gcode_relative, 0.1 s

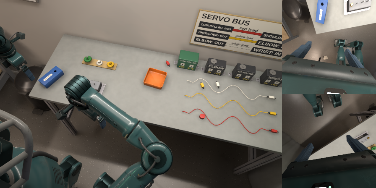R 351 3 282, 0 0 -100, 0 100 0, 110. L 331 394 269, 0 0 -100, 0 -100 0, 110. Base. Camera 195 -336 1031, 40 29 -87, 60 -80 1

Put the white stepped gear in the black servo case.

M100 (base) 14.1 11.1 1.6
